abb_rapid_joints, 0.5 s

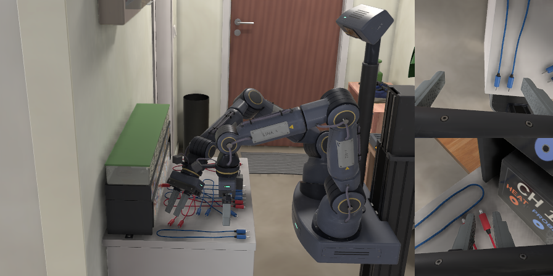R joints -19 64 32 65 -51 34 7, 599 217 45, 39 54 -75, 81 -59 0, 24. L joints 4 13 -5 92 -20 74 -4, 434 338 114, 0 0 -100, 0 -100 0, 110. Torso joints 347. Base. Camera 471 1699 858, 1 -93 -36, -100 -2 1
T_ROB_R: MoveAbsJ [-18.7,64.3,32.4,65.3,-51.4,34.4,7.4], vmax, fine, tool0;
T_ROB_R: g_MoveTo 24.2;
T_ROB_L: MoveAbsJ [4.0,12.6,-4.8,91.5,-19.6,73.7,-3.5], vmax, fine, tool0;
T_ROB_L: g_MoveTo 110.0;
Set_torso [346.7];
Set_base [0.0,0.0,0.0];

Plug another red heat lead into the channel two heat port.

T_ROB_R: MoveAbsJ [-16.0,65.4,34.0,66.7,-51.6,31.1,3.5], vmax, fine, tool0;
Set_base [0.2,0.0,0.0];
